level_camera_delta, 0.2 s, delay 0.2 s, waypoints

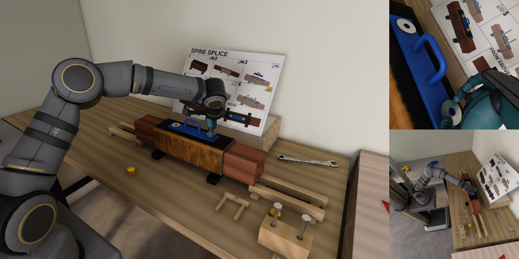R 51 390 668, 0 100 0, 17 0 99, 15, tips 14 20 91, 15 57 91, 5 37 54. Base. Camera 1348, -1 48 88, 100 2 0

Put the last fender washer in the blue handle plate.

R496507502500500500486t500504499i500497499m500500500 B500500500
